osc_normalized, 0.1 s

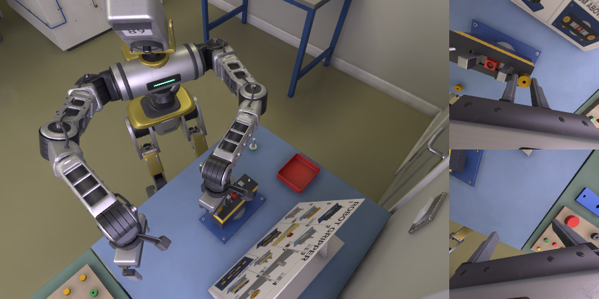R 590 -244 193, 0 0 -100, 90 -44 0, 110. L 541 -4 141, 0 0 -100, 52 -85 0, 27. Base. Camera 887 -154 965, -52 26 -81, 44 90 0

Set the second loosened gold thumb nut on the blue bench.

[0.000, 0.000, 0.000, 0.000, 0.000, 0.000, -1.00, 0.000, 0.001, 0.007, 0.004, -0.001, 0.345, 0.74, 0.000, 0.000, 0.000]
